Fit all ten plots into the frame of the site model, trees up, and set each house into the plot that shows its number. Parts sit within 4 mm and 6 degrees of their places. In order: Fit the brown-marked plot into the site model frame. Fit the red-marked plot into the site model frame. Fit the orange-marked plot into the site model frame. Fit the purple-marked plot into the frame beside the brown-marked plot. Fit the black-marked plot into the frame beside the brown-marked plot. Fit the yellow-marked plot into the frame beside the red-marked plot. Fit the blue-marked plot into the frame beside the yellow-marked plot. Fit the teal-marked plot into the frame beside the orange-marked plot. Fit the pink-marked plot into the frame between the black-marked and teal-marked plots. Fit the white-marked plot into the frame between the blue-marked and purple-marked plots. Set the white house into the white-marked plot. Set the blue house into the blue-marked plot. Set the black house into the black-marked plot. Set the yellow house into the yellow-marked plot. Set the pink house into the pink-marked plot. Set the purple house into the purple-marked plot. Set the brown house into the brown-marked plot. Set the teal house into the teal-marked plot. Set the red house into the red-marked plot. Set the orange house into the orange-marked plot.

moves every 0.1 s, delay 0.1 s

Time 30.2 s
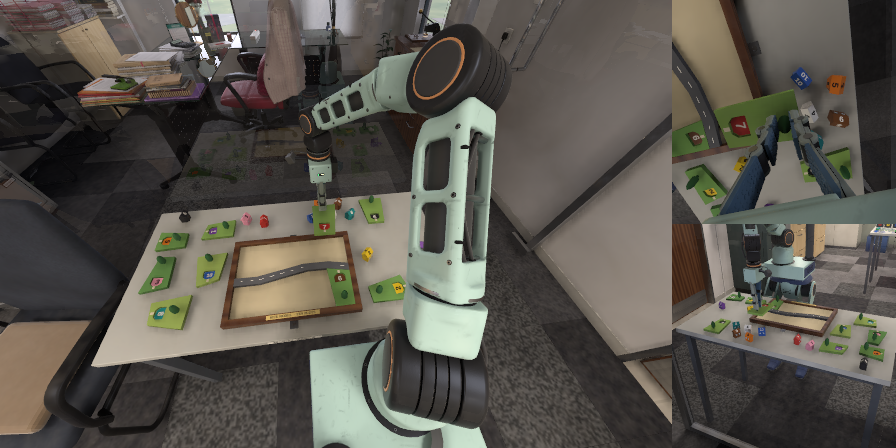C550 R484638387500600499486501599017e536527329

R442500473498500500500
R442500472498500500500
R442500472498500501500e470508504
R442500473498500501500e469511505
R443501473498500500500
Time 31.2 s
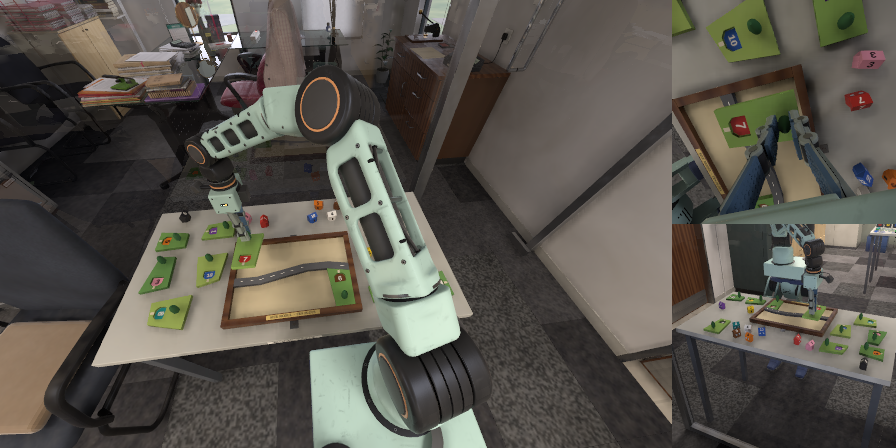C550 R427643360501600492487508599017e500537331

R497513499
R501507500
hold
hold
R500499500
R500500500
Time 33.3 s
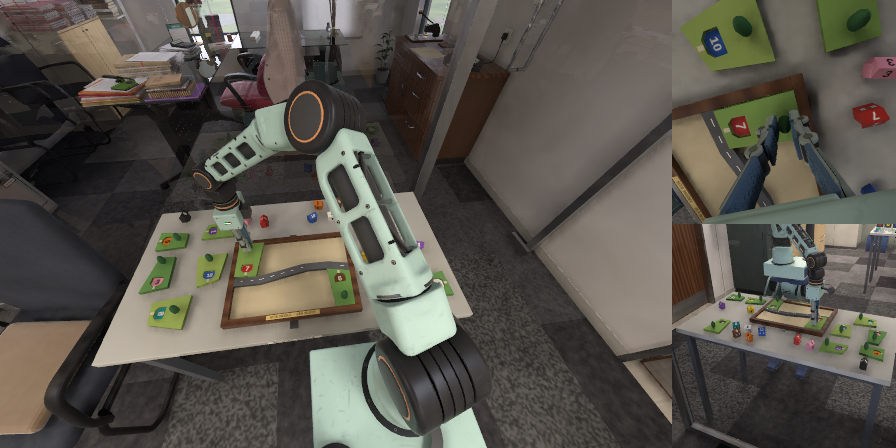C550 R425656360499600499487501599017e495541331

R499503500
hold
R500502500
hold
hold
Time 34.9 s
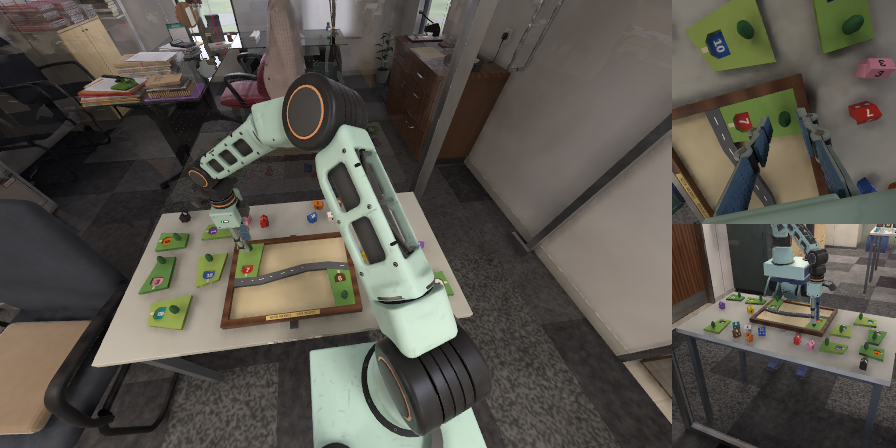C550 R425651359499600501487499599038e496539329

R523484505e522487500
R532494507499499500500
R534502507
R527505506
R516503504
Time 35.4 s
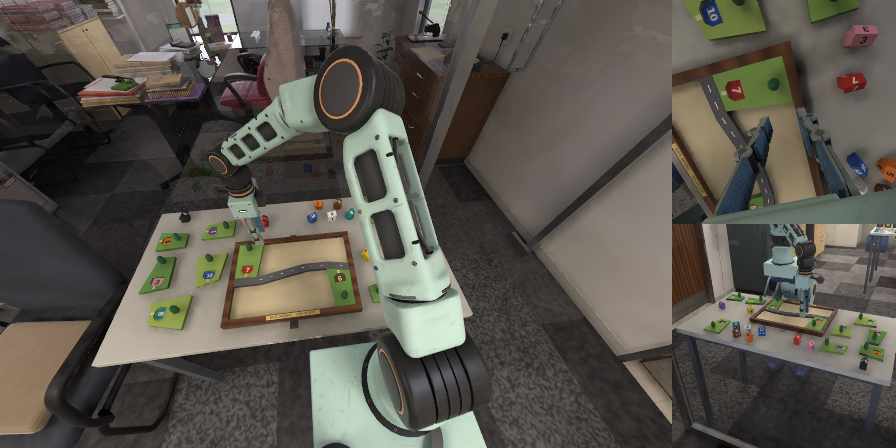C550 R440646363499600500486500599038e507532329

R507501502
hold
hold
hold
hold
B499503500
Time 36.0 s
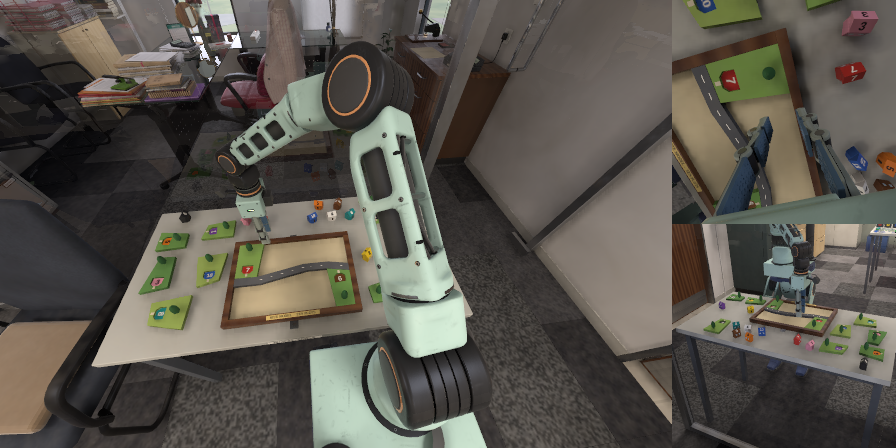C550 R442646363499600500486500599038e509531329

B498506500
B498509500
B498512500
B497515500
B496518500
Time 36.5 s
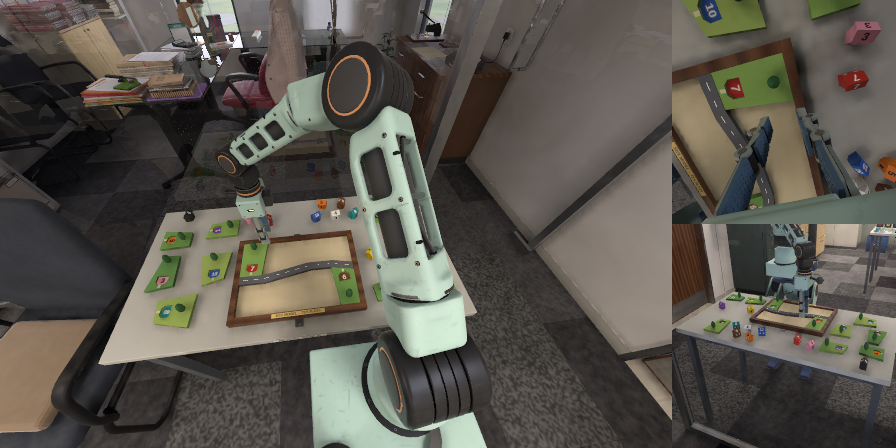C550 R442646363499600500486500599038e510531329

B496521500
B496523500
B495525500
B494528499
B494530499
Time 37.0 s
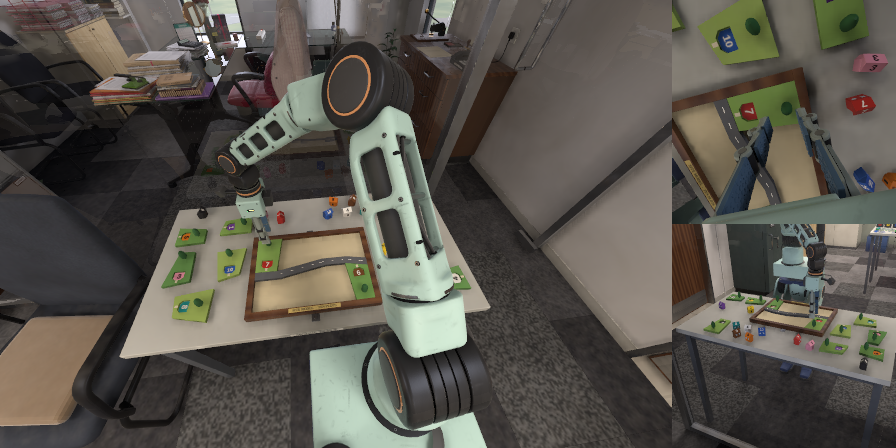C550 R442646363499600500486500599038e511531329

B493532500
B493533500
B493535500
B493536500
B492537500
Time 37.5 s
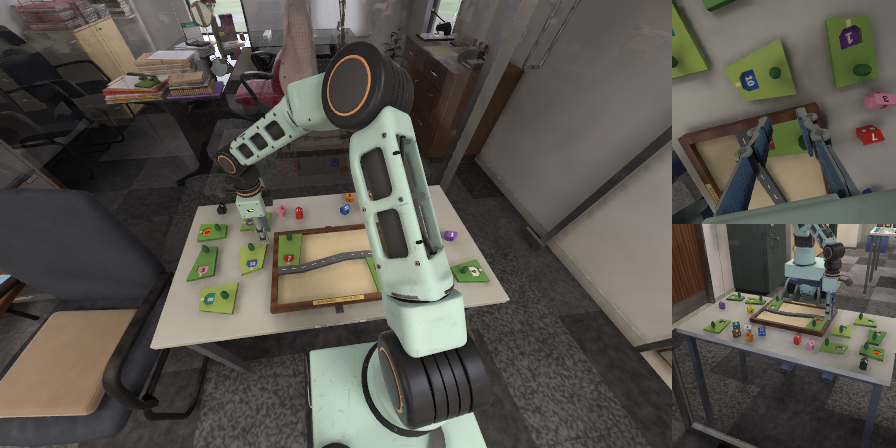C550 R442646363499600500486500599038e511531329

B492538500
B492538499
B492539499
B492539500
B493538500
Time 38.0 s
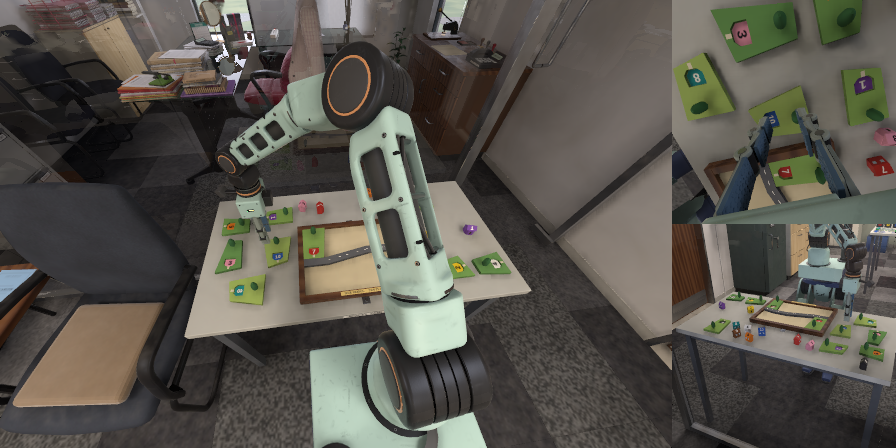C550 R442646363499600500486500599038e511531330

B493538500
B492538500
B492536500
B493535499
B493534499
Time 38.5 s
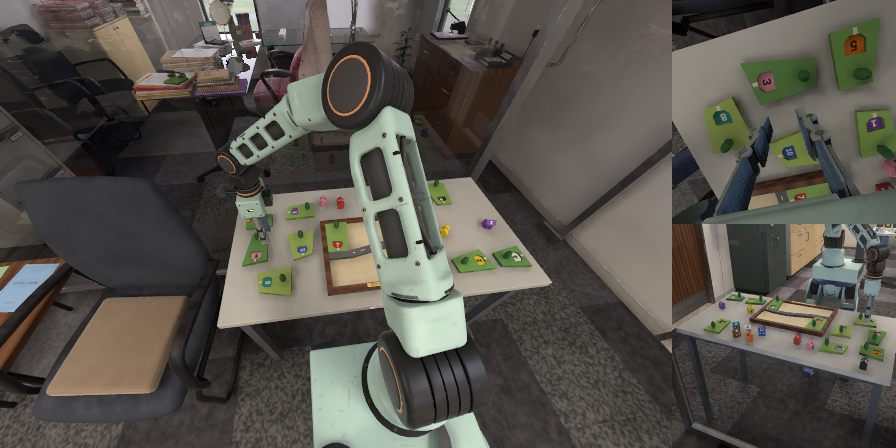C550 R442646363500600500486500599038e509531329

B493532500
B494530500
B495529500
B495527500
B495524500
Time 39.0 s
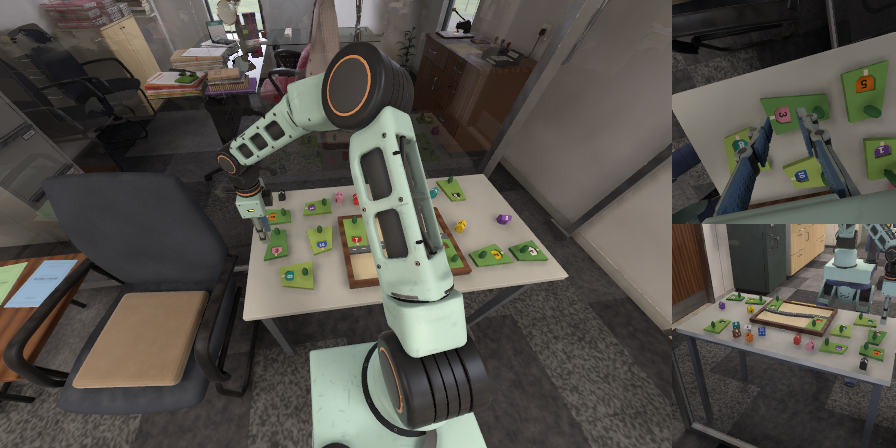C550 R442646363499600500486500599038e509531329

B495521500
B496519500
B497516500
B497513500
B498510500
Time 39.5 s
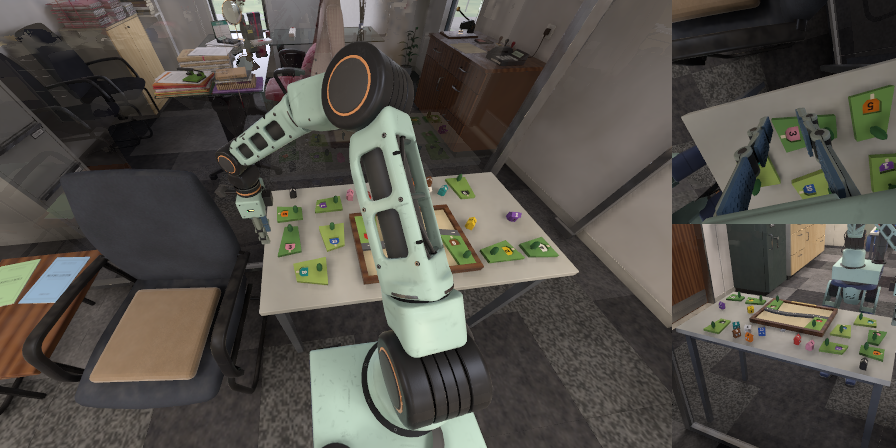C550 R443646363500600500486500599038e510531329

B499508500
hold
B499501500
hold
hold
